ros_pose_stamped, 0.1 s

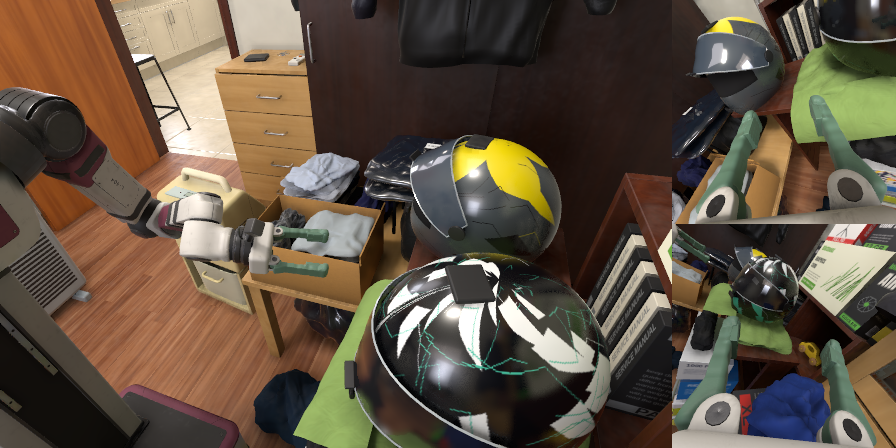R 609 -256 213, 38 92 -3, 88 -36 31, 100. L 462 318 123, 90 37 -22, 34 -92 -18, 62. Camera 697 -127 577, -32 72 -62, 93 35 -8
right_pose: {position: {x: 0.6090, y: -0.2558, z: 0.2130}, orientation: {x: -0.526, y: -0.487, z: -0.634, w: 0.291}}
right_gripper: {position: 0.1000}
left_pose: {position: {x: 0.4618, y: 0.3179, z: 0.1233}, orientation: {x: -0.777, y: -0.080, z: -0.598, w: 0.180}}
left_gripper: {position: 0.0616}

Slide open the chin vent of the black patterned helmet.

right_pose: {position: {x: 0.6089, y: -0.2556, z: 0.2131}, orientation: {x: -0.525, y: -0.487, z: -0.634, w: 0.291}}
left_pose: {position: {x: 0.4737, y: 0.2706, z: 0.1237}, orientation: {x: -0.822, y: -0.102, z: -0.539, w: 0.154}}
